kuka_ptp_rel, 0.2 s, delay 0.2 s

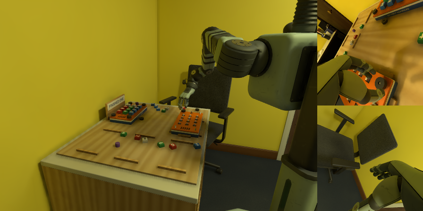R joints 142 53 50 130 66 11 -13, 460 -249 245, 0 0 -100, 100 -10 0, 81, tips 13 -10 103, 18 89 104, 3 90 105, -11 90 102. L joints 109 -10 15 74 58 -50 100, 490 218 70, 2 0 -100, 56 -83 2, 32, tips 12 -17 104, 20 -61 105, 5 -61 105, -8 -34 55. Torso joints 710. Base. Camera -449 585 433, 92 -21 -33, -23 -97 0

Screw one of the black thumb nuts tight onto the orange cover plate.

L: PTP_REL {A1 -0.68, A2 0.05, A3 -0.01, A4 -0.29, A5 -0.15, A6 0.39, A7 0.26}
L: GRIP(30.3)
L: SET_index({index_x -1.0, index_y -0.2, index_z -0.2})
L: SET_middle({middle_x 0.0, middle_y -0.9, middle_z 0.5})
